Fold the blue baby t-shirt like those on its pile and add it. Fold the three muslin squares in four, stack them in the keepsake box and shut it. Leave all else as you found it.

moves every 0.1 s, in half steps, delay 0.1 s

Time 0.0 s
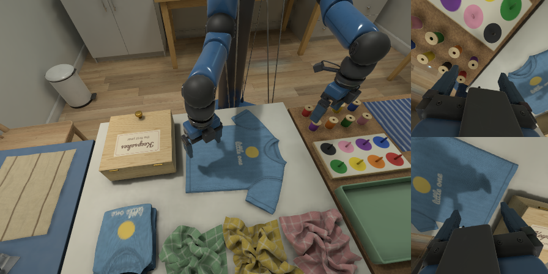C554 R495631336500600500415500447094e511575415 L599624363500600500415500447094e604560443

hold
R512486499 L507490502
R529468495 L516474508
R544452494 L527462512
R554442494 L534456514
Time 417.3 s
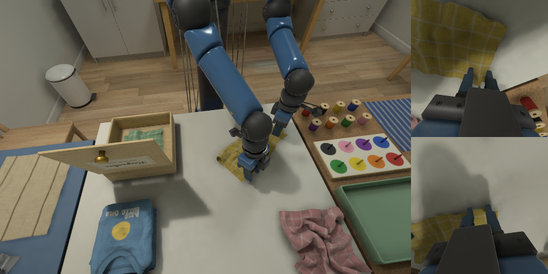C554 R535650320509599491430500428030e492548381 L566650365500600500556500583029e563574443

R505502506 L495500494
R507502510 L493500490
R510502510 L491502489
R506502508 L494502492
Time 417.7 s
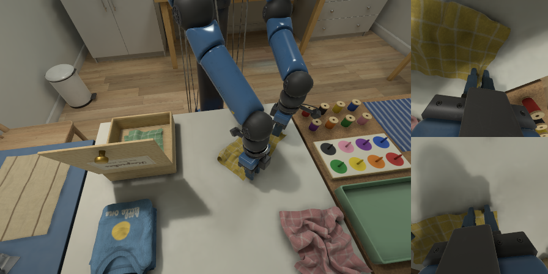C554 R536650321510599490430500428016e493547381 L565651364500600500556500583008e563574442

hold
hold
hold
R498496501 L501496502
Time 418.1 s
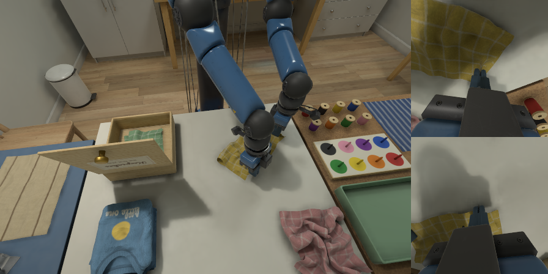C554 R537650322510599490430500428002e493548382 L564651363500600500556500583002e563574441

R496488505 L501488502
R495482504 L498482501
R492476506 L497476502
R486470508 L494472505
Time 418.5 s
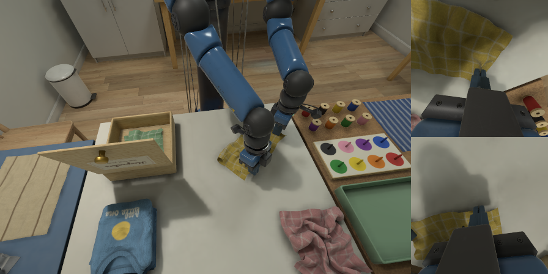C554 R536648322509599491430500428002e490553386 L564648363500600500556500583002e563574441

R480468510 L494470505
R477468510 L492472506
R477472510 L491476504
R486484505 L494486502
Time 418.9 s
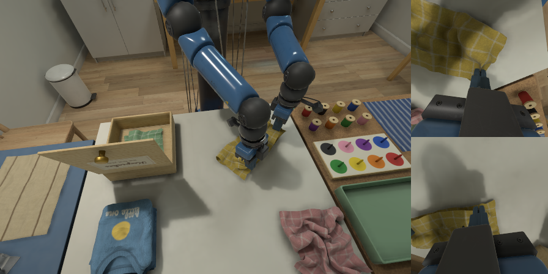C554 R532641324510599490430500428002e484560393 L563642364500600500556500583002e563574443

hold
R501500502
hold
hold
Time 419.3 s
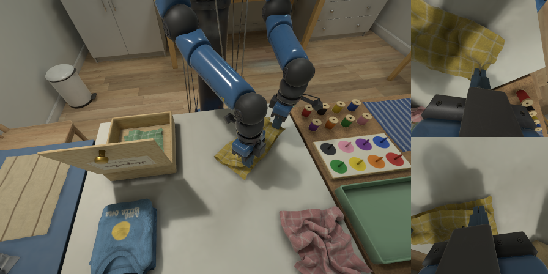C554 R530639325510599490430500428002e482561395 L562640364500600500556500583002e563574444

hold
R503512498 L504510499
R508526497 L508522497
R511530494 L509528496
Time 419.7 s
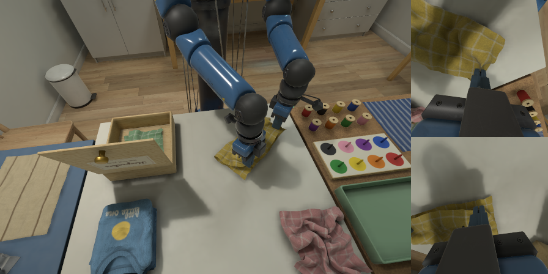C554 R531640325509599491430500428002e482561395 L563641364500600500556500583002e563574443

R511530494 L508528494
R508528497 L505526496
R503524498 L503522498
R502516499499500498500 L502518499
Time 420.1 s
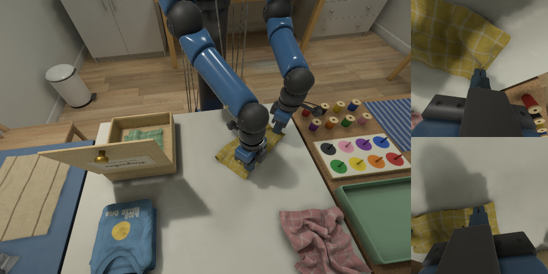C554 R533647324509599491430500428002e486557390 L564648363500600500556500583002e563574442

R499512498499500498510 L500514500500500500510
R499506496500500500507 L501506502500500500506
R499502496500500500513 L502502503500500500513
R496502495 L505502506
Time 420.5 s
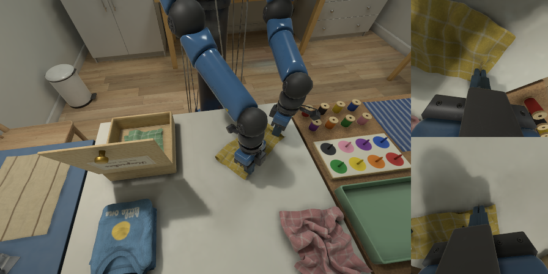C554 R533650324510599490430500428002e487555388 L565650363500600500556500583002e563574441

R494502495500500500511 L506502508500500500520
R492500493 L506500508
R492500493500500500510 L504500509500500500508
R492500493 L504502509
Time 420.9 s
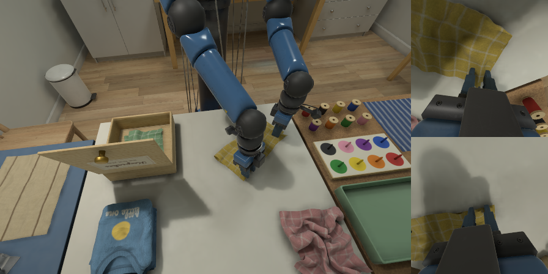C554 R532650322510599490430500428023e487554387 L566651364500600500557500582022e563574442

R492500493 L504500509
R492500493 L504500509
R492498493 L506498508
R496484495 L505484506
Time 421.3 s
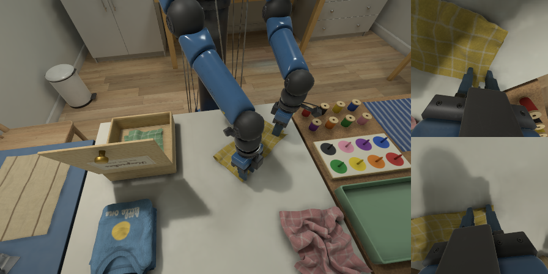C554 R530650321510599490430500428030e486554386 L566651366500600500556500583030e563574444

R498470497500500500503 L502470503
R497460500 L501462502
R498460501 L501462502
R500476500 L501476502
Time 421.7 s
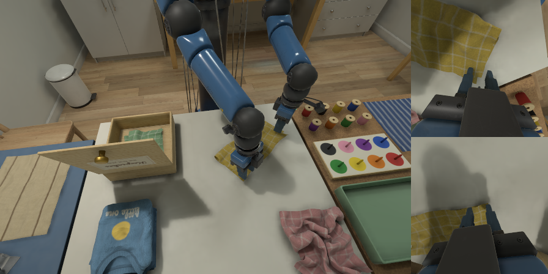C554 R529645320510599490430500428030e484557389 L567645367500600500557500582030e563574446

L500492500
R500500500
hold
hold
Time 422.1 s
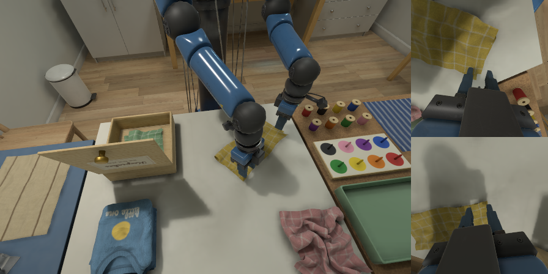C554 R529641320510599490430500428033e483558390 L568642367500600500556500583030e563574446

hold
R492494526 L499494496500500500503
R484486555500500500503 L496488488
R479484574 L495484484
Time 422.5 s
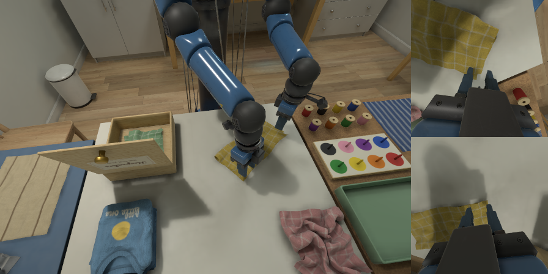C554 R529641320510599490430500428033e482560393 L567642367500600500556500583030e563574446

R477482578 L497482482
R478486577 L496486478
R485490572 L493490475
R495496562502500503500 L487496470501504502500
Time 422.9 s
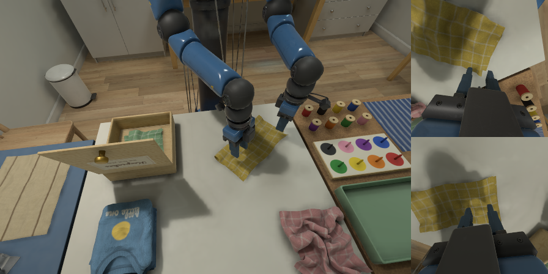C554 R524637338510599490430500428036e473569409 L566639362500600500557500583033e563574442

R501502554505500504500 L478502461501510502504
R509508548505500504500 L469504453501512502500
R516512548505500504503 L462506446502512503505
R520510543504500505500 L456506446502510503500
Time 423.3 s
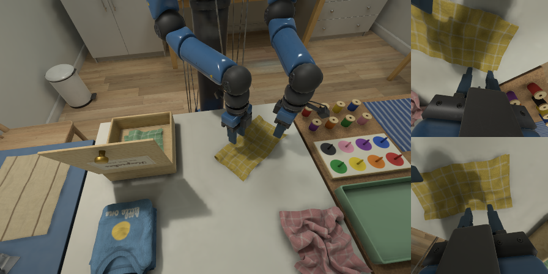C554 R524638351508599492430500428036e469572417 L562639354499600501561500579033e563573433

R520510540504500505504 L457506447502510503500
R518508534505500504500 L463504455501512504500
R513506527505500504500 L470504465500512503500
R509504516 L483502481
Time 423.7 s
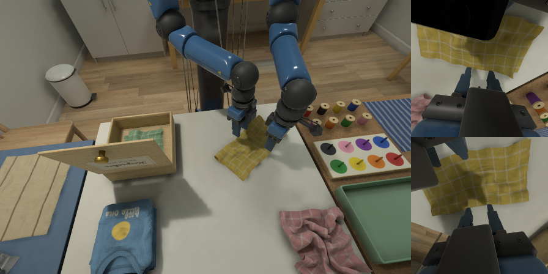C554 R528640359505600495430500429036e470572419 L553640343497600503568500574038e561570420

hold
R500498500
hold
hold
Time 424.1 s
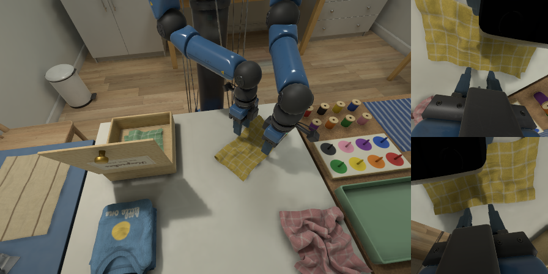C554 R530640361504600496430500428040e471572419 L551640340496600503570500572038e560569417

hold
R507512492 L502500499
R515524486 L503500498
R518526484
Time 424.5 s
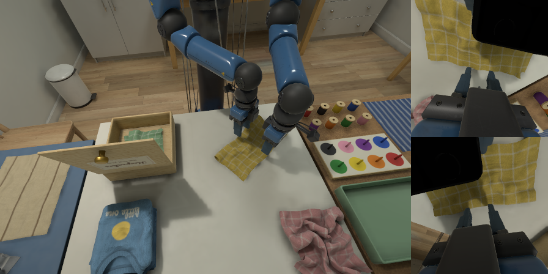C554 R530642360504600496430500428040e472571419 L551640340496600503570500572038e560569417

R515528486 L503500498
R511526491 L502500496
R505522496 L502498496
R502518499 L502498499
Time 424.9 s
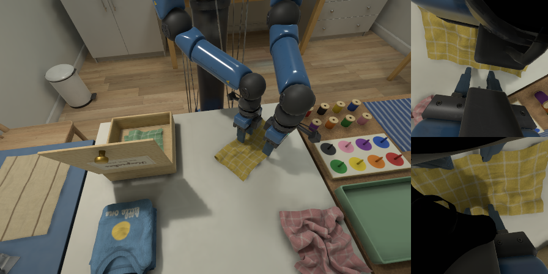C554 R533648358504600497430500428040e476570414 L552641340496600503570500572038e560569417

R500514500 L503500500
R498506501
R495500504
R492500509
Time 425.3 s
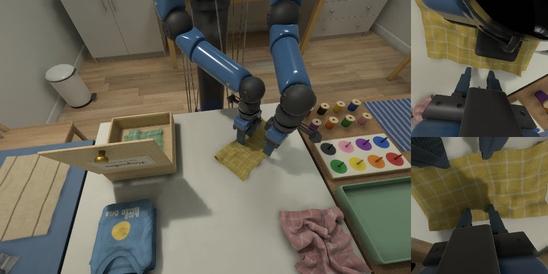C554 R533650358504600496430500428040e477569414 L552640339496600503570500572038e560569416

R490500510
R489500511
R489500511
R490500510
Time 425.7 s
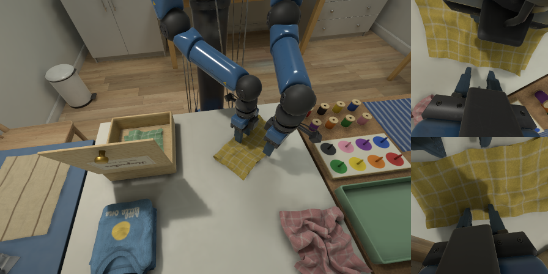C554 R531651360504600496430500428040e474570416 L552640339496600503570500572038e560569416

R493500508
R495500504
hold
hold
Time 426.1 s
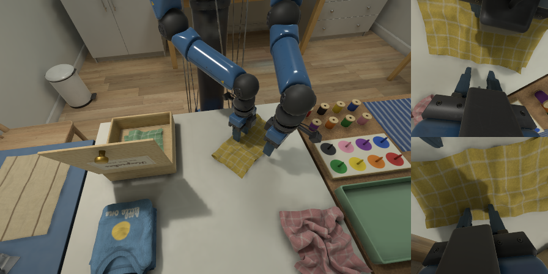C554 R530650361504600496430500428040e473571418 L552640339496600503570500572038e560569416

hold
R500488503 L495506504501500502503
R498478504 L490512507
R494484505 L488516507
R490494507500500500503 L488518507
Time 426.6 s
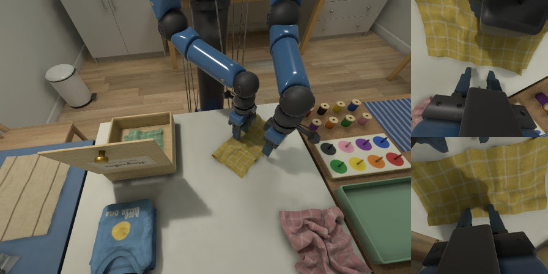C554 R530649361504600496430500428040e472571418 L551642340496600504570501572038e560569416

R490498507 L489520509
R490502507 L492520506
R494508505 L495522504
R498512501 L498522501
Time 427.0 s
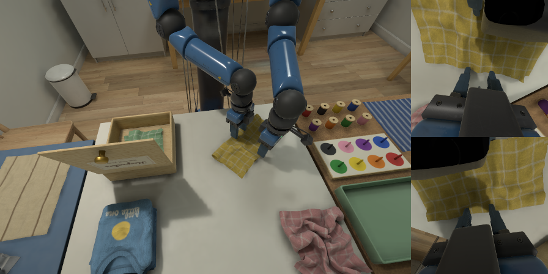C554 R528647363504600496430500428043e470572420 L549646341496600504570500572041e560569417

R500512500 L500518500
R500512500 L500514500
R500508500500500500497
hold
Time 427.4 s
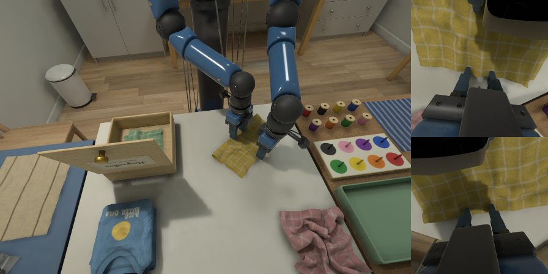C554 R527650363504600496430500428043e470572420 L548651342496600504570501572041e559568416

hold
R501500502500500500490 L501502502500500500490
R500500500500500500490 L500502500500500500490
R500500500500500500490 L500502500500500500490
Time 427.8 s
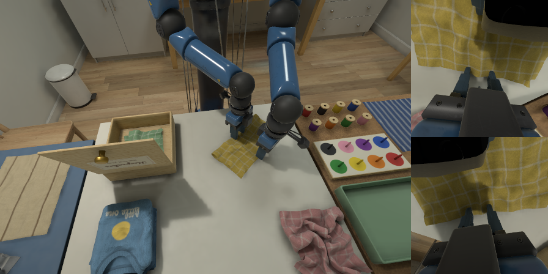C554 R527651363504600496430500428034e470572420 L548651342496600503570501572041e559568416

R500500500500500500490
hold
L500502500500500500490
hold
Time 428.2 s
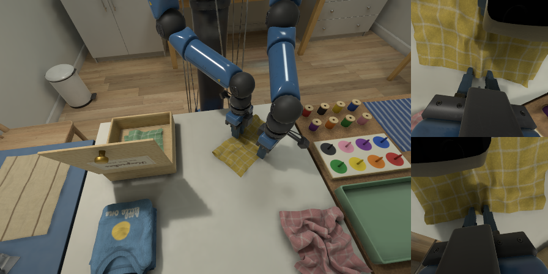C554 R527651363504600496430500428020e470572420 L548651342496600503570500572031e559568415

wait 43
R500500500500500500490 L498502501500500500490
R500500500500500500490 L498502501500500500490
R500500500500500500490 L500502500500500500490
hold
R500500500500500500493
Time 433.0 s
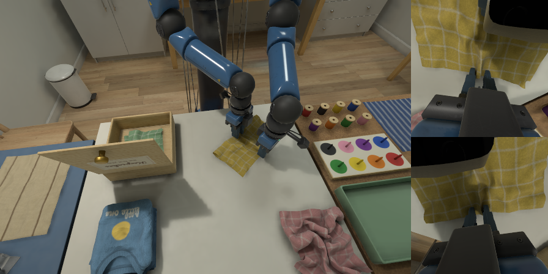C554 R527651363504600496430500428013e470572420 L548651342496600504570500572021e559568415

R500502500500500500495 L500502500500500500494
L500502500500500500494
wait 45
L501502502500500500518
hold
hold
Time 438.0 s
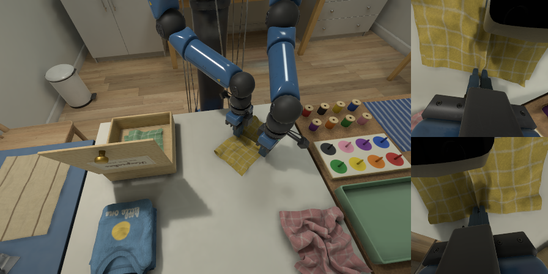C554 R527651363504600496430500428003e470572420 L548651342496600503570500572008e559568416

hold
hold
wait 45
L500498500
L500492500
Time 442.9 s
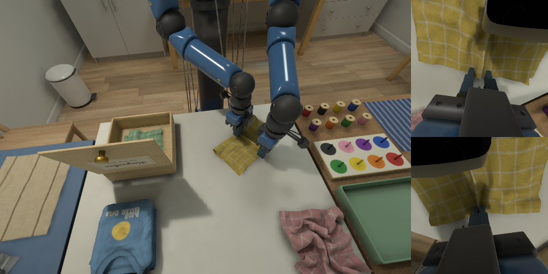C554 R527651363504600496430500428003e470572420 L549651342496600503570500572026e559568416

L500490500500500500511
hold
hold
hold
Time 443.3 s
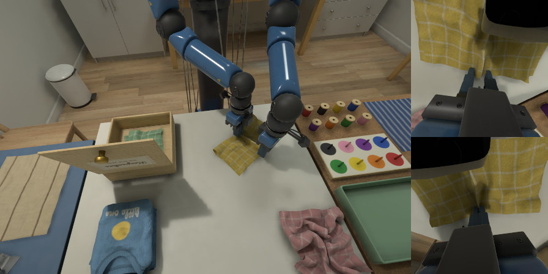C554 R527651363504600496430500428003e470572420 L549649342496600504570500572026e559569416

hold
hold
L501500502
L504500505
L505502506
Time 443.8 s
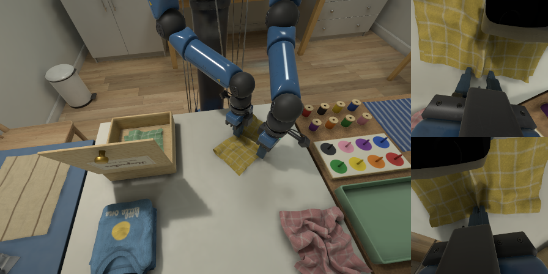C554 R527651363504600496430500428003e470572420 L549649342496600504570500572037e559569416

L504504502
L503506500
L500506500
L500506500
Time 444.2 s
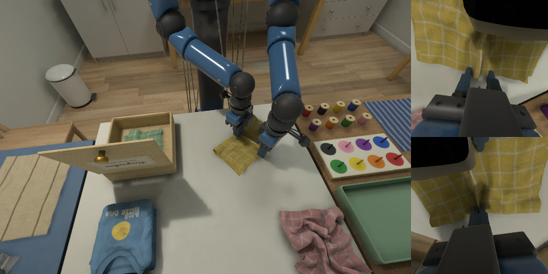C554 R527651363504600496430500428003e470572420 L549650343496600503570500572037e560569417

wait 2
L500502500500500500490
L500502500500500500490
L500502500500500500490
hold
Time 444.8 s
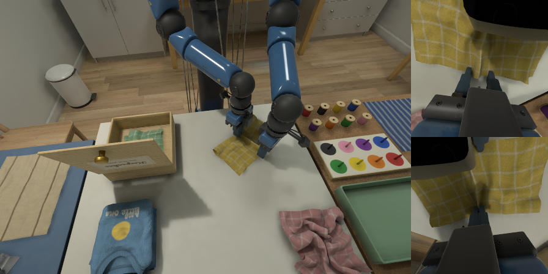C554 R527651363504600496430500428003e470572420 L549651343496600504570500572037e560569417

hold
L500502500500500500490
L500502500500500500490
L500502500500500500490
hold
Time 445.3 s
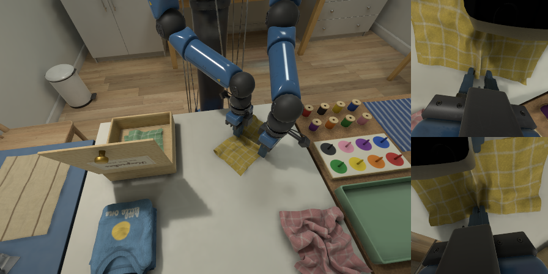C554 R527651363504600496430500428003e470572420 L549651343496600503570500572028e560569417

L500502500500500500490
L500502500500500500491
L500502500500500500491
L501502502500500500495
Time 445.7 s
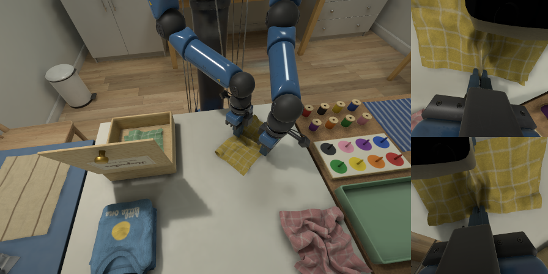C554 R527651363504600496430500428003e470572420 L549651343496600503570500572008e560569417

hold
hold
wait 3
R498482501 L498482501
R498462501500498503500 L500462500498500501500
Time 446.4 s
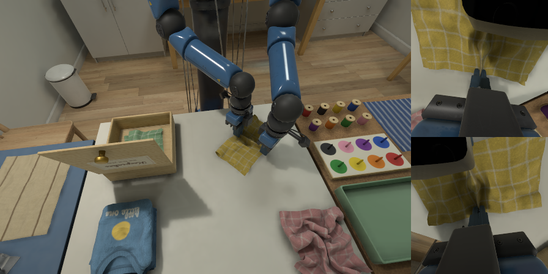C554 R527651363504600496430500428003e470572420 L549651343496600503570500572003e560569417

R502454499 L500454500497498502500
R501454502498500501500 L500454503
R501454502498500501500 L500454500
R500454500498498501500 L499454498500500503500
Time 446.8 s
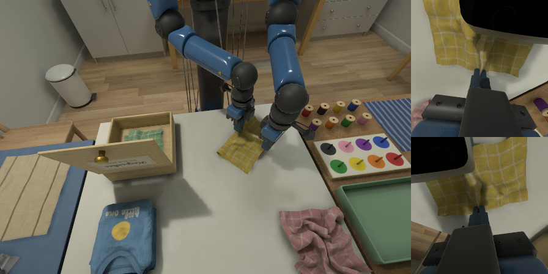C554 R527642363503600495431499428003e469572421 L549642343495600502569502572003e560570420

R499454498498498501500 L499456498
R500458500 L500460500498498501500
R501476502500500503500 L500474500
R501492502
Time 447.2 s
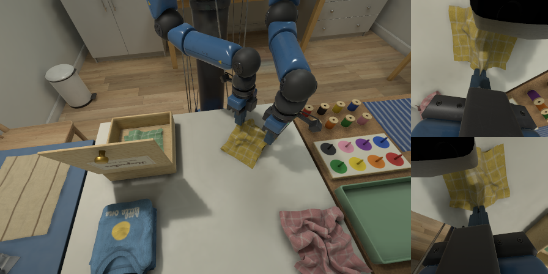C554 R527632363502600494431497427003e468572422 L549632343494600501569504573003e560570422

hold
hold
R493480488497490502500 L498478494495492504500
R486456475491482504500 L494456489492482506500
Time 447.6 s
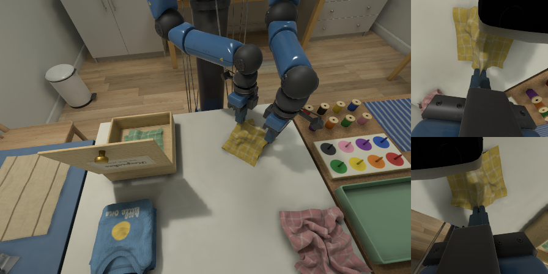C554 R527631364501600494431497427003e469572422 L549631343494600501568504573003e560570422

R483442468489480506500 L495442486490480507500
R482436466490480507500 L493436485490480507500
R481432462490480507500 L492434483492480506500
R479434463490480507500 L489436483492480506500
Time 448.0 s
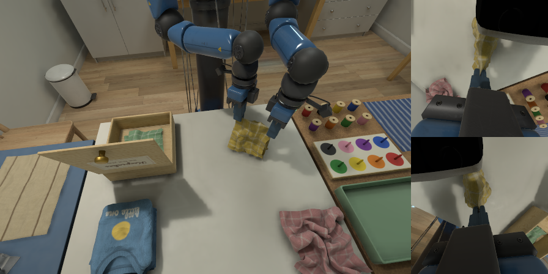C554 R524619357499599487443489419003e469572421 L548619340489599493557512581003e561571423

R476444468490480507500 L487444487490480507500
R471454475490480507500 L486454491489478506500
R463464481491476504500 L477464500491476504500
R453472485492472503500 L466472506492472503500
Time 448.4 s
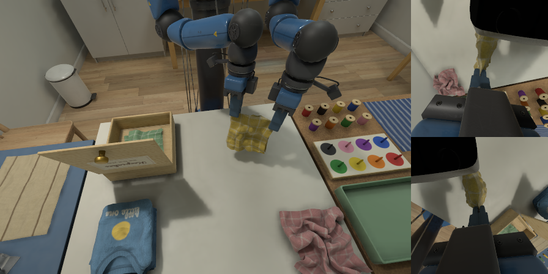C554 R519606350496598480457480412003e470572419 L546607337487598484543521588003e561571423

R443476488491472502500 L454476512493470500500
R435478487493472500500 L442478517493472500500
R429482486494470502500 L434480523493472500500
R428484485492470503500 L431482525494470502500
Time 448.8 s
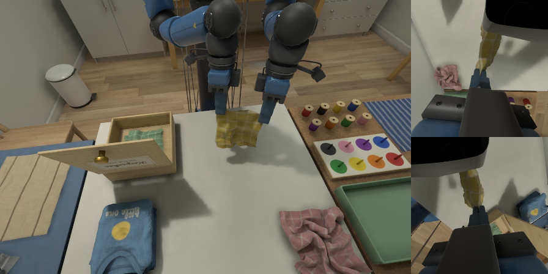C554 R507601347500596474477475406003e464573423 L536601339490596475523526594003e558572427

R432484487491472502500 L433484524494470502500
R439486489491472502500 L439486522494472502500
R447488490492470503500 L449488519492472503500
R458490492494472502500 L461490515492474503500
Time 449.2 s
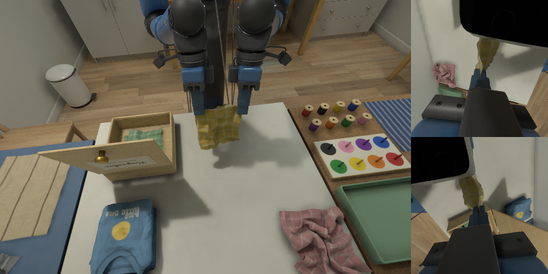C554 R492597344506595469498469405003e458574429 L521598344496595469501531595003e555572430

R478494497496484501500 L478496507496484501500
hold
R500500500 L500500500500498500500
hold
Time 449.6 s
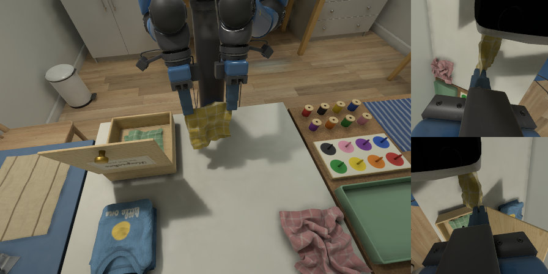C554 R486596343509594467511466407003e457574431 L516596346499594465489535593003e553572431

hold
R500500500
hold
hold
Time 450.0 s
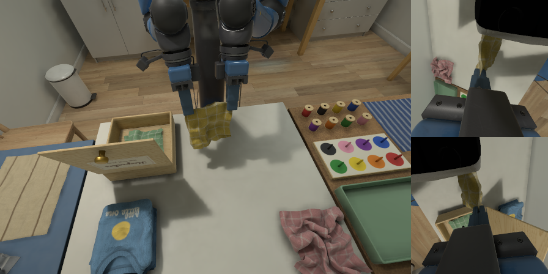C554 R486596343509594467511466407003e457574431 L516596346499594465489535593003e553572431

B499496500
B498489500
B496481500
B494474500
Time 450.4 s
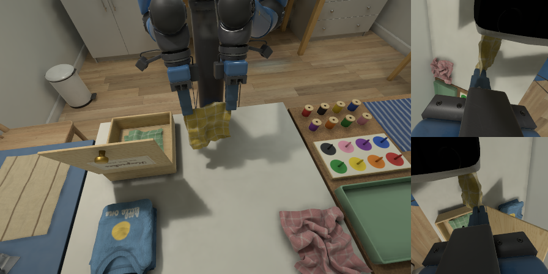C554 R485596343509594467511466407003e455574431 L515596346499594465489535593003e551572431

L493498500 B493467500
B492461501
B491457501
B490454501
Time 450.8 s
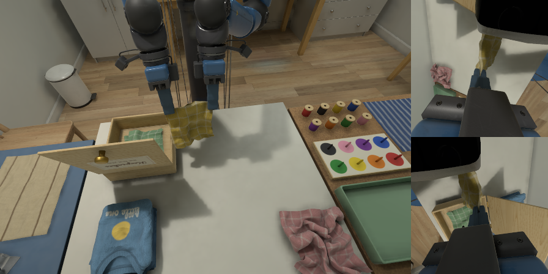C554 R470596344509594467511466407003e441574432 L500596347499594465489535593003e537572432

B490452500
B490451500
B490451500
B490452501
